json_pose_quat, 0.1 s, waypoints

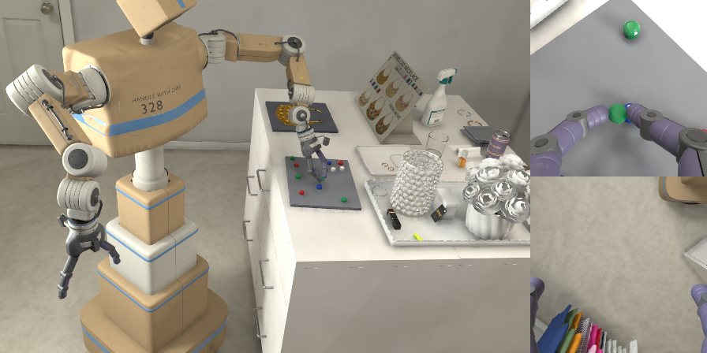R 405 -526 176, 0 0 -100, 0 100 0, 126, tips 0 -74 146, 0 74 147. L 480 383 56, 55 2 -84, 3 -100 0, 15, tips 0 15 146, 0 -16 147. Base. Camera 1188 -994 1071, -47 68 -56, 78 62 9
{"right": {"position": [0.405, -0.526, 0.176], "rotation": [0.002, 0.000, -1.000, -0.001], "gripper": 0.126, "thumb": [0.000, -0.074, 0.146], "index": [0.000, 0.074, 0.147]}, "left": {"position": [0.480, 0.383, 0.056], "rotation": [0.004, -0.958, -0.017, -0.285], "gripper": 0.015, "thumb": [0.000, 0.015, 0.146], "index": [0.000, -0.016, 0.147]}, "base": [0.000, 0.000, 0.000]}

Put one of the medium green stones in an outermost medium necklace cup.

{"right": {"rotation": [0.001, 0.000, -1.000, -0.001]}, "left": {"position": [0.446, 0.427, 0.058], "rotation": [0.026, -0.955, -0.087, -0.283], "gripper": 0.001, "thumb": [0.000, 0.012, 0.146], "index": [0.000, -0.013, 0.146]}}
